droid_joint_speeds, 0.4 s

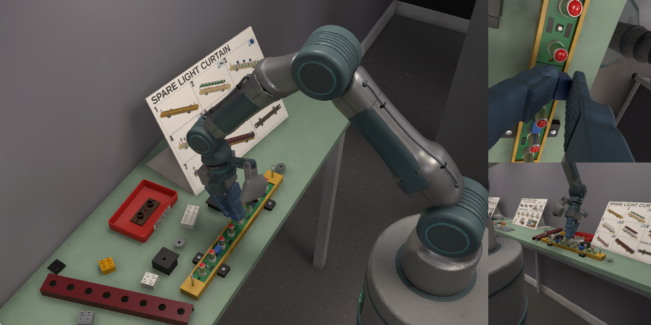R joints 1 41 102 1 54 -87, 510 -2 79, -30 2 -95, -95 8 30, 13. Torso joints 245. Base. Camera 75 899 1276, 30 -64 -71, -91 -42 0

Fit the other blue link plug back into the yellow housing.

[0.00, 0.12, -0.01, 0.00, -0.11, 0.00, 1.00, 0.000, 0.000, 0.000, 0.000]
